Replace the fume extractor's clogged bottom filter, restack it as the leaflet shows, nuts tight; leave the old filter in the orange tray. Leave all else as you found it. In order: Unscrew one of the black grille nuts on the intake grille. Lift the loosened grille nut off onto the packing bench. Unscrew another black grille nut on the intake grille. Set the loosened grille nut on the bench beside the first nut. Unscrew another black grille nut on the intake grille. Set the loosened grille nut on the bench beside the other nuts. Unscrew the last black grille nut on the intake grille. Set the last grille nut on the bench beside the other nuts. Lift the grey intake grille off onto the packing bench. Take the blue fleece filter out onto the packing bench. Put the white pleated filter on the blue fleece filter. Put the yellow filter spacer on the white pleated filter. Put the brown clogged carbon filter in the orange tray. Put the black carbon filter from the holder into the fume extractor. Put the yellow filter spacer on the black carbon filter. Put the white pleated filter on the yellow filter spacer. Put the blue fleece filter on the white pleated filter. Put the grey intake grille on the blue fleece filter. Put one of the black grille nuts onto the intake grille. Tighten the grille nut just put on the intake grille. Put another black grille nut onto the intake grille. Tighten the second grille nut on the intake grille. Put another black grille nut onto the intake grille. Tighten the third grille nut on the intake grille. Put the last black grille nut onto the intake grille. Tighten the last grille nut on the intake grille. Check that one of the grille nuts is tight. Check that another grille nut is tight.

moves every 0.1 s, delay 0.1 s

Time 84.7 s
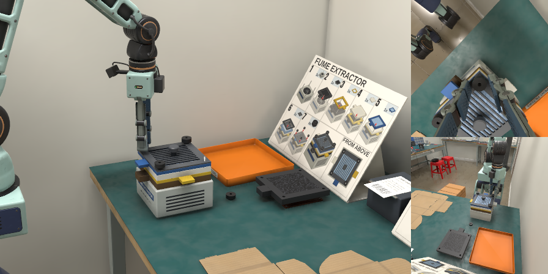C523 R462663633500600500521500598035e405542589

R500500500500555500500
R500500500500554500500
R500500501500554500500e494501508
R500500500500548500481
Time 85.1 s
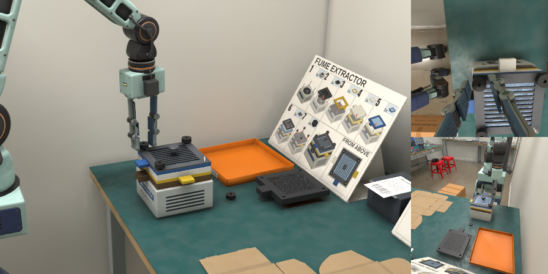C523 R462663633500600500586500550035e403542591

R500500501500508500500
R500500500500467500500
R501500500500449500500
R501500500500445500500
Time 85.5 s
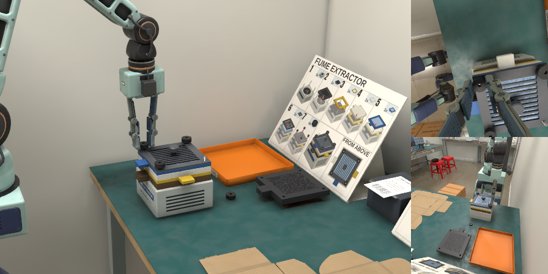C523 R462663633500600500583500556025e403542592

R501500500500445499500
R501500500500445499500
R501500500500446500500
R501500500500445500500
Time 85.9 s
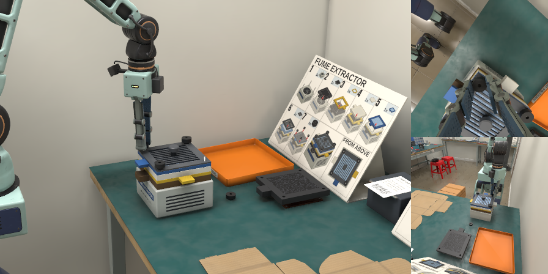C523 R462663633500600500514500599025e404542590

R501500500501445500500
R501500499501445500500
R501500500500445500500
R501500500500445499500
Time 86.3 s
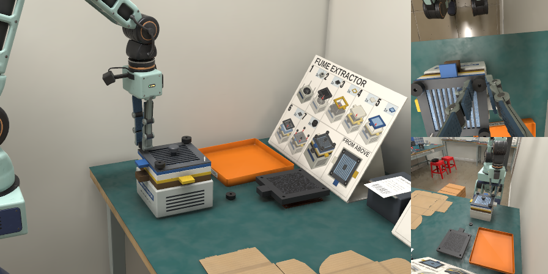C523 R462663633500600500436500577025e406542588

R501500499501445500500
R501500499500445500500
R501500499500445499500
R501500499500445500500
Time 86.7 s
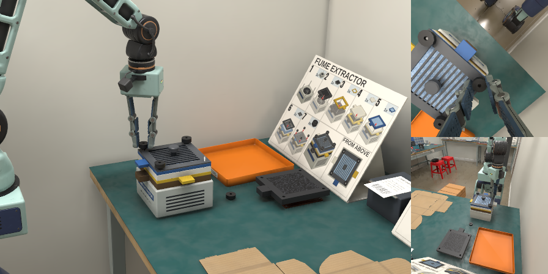C523 R462663633500600500400500504025e407542586

R501500500500444500500
R501500500500445499500
R500500499500445499500
R500500499500446500500
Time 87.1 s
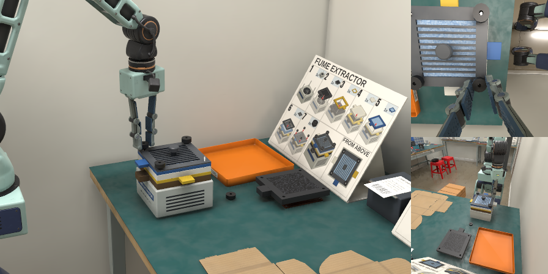C523 R462663633500600500431500428025e409542584

R501500499500446500500
R501499499500445500500
R500499499500446499500
R500499499500448499500
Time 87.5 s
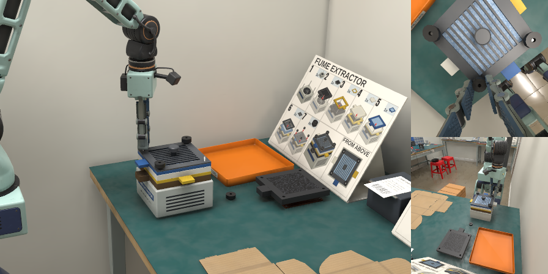C523 R462662633500600500507500400025e411542582

R500497499500468500500
R501496499
R500497500
hold
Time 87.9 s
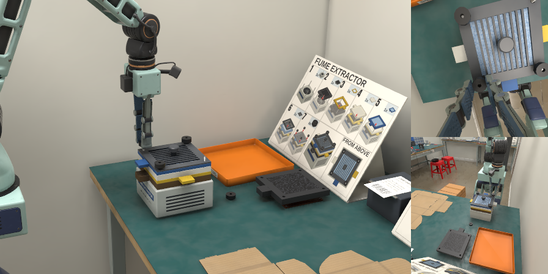C523 R462661633500600501544501410025e411542580

hold
R500500500500500500500
R500499500
R500496500
R501491500500501500500
R506481499500505500500
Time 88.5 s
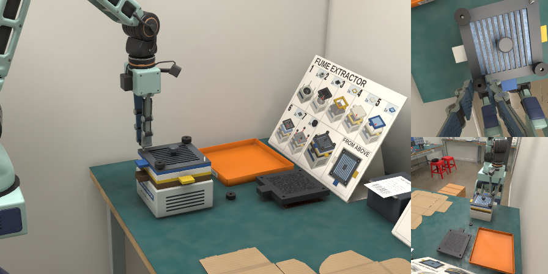C523 R462660633500600500544500410025e411542580

R513474497500511500500
R527479494500519500500
R541490491499523501500
R549500490500525501500
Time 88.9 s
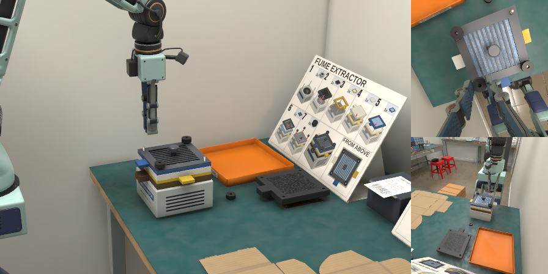C523 R468651631501600501528500404025e410541579

R551506489500527500500
R550509488500526499500
R551510489499526498500
R551511489499527498500
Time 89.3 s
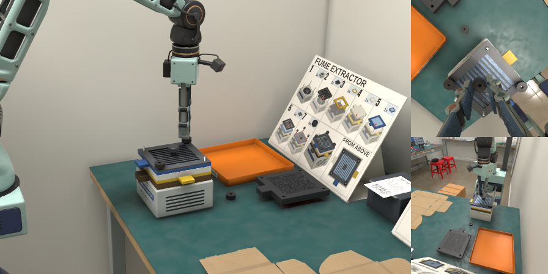C523 R490653626499600500489500401025e424548581

R549512490500526499500
R546520490500526499500
R540530491500527499500
R528541495500527498500e522524513
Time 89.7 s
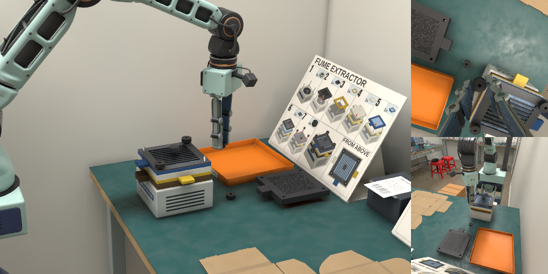C523 R512659621499600500450499413025e439558585

R516547498500526498500e517521514
R508551499500526498500e514519513
R503550500500525499500
R500545500500520499500
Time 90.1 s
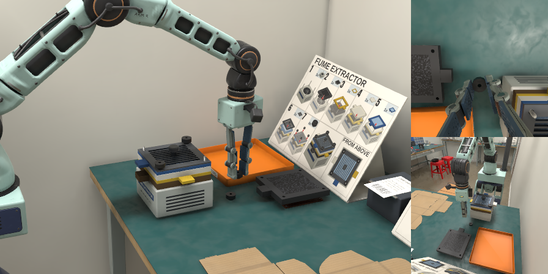C523 R521679620500600500419500441025e448569590

R499538500500513500500
R499524500500506500500
R500513501
hold
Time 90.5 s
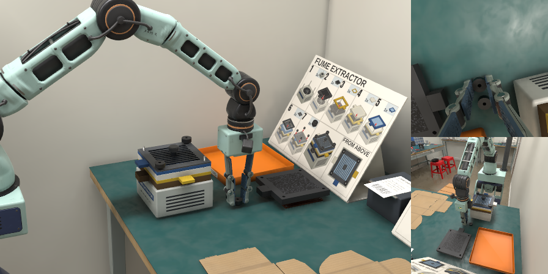C523 R521695620499600500409499460025e453576593

R500503500
hold
hold
R500500500
hold
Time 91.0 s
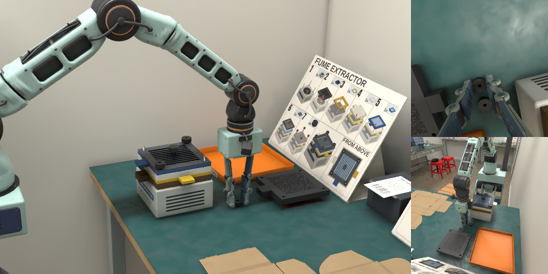C523 R521696620500600500408500460025e453576594

hold
hold
R500500500500500500521
hold
hold
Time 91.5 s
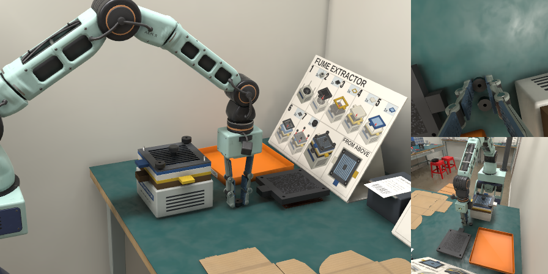C523 R521696620500600500409500460027e453576594

hold
hold
hold
R500498500
R500492501
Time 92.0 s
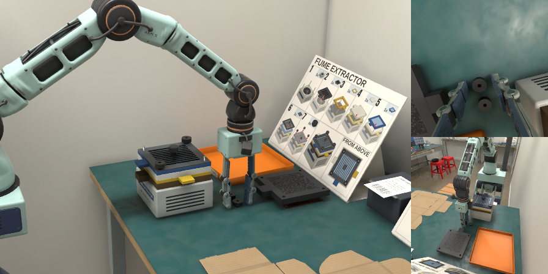C523 R521696620500600500409500460046e453576594

R499484501500506500500
R499477501500519500500
R500474500500532500500
R501473500500542500500
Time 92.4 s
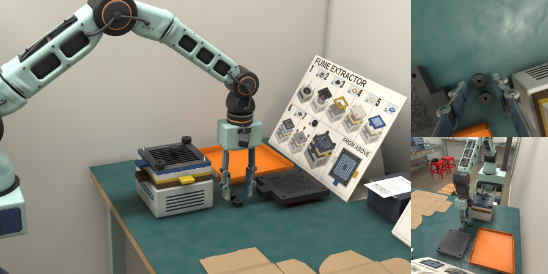C523 R520690620500600500404500472046e450573594

R499474500500546500500
R499473500500548500500
R499474501500549500500
R498473502500550500500
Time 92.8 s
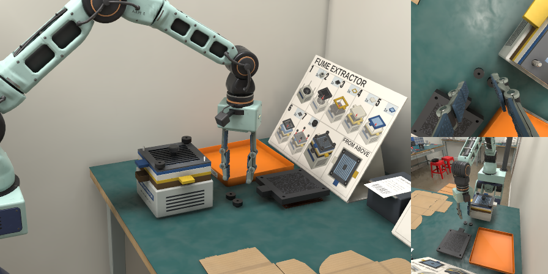C523 R520678620500600500408500539046e445568597

R495474504500550500500
R493475505500548500500
R491478507500549501500
R488480510501550501500e483493514
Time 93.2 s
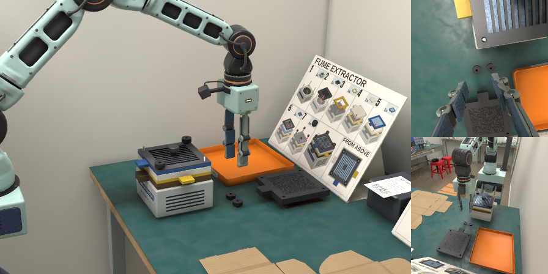C523 R519666621501600500459500591046e439564601

R485483512500548500500
R482485514500548500500
R481488514500549501500
R480492514500549501500
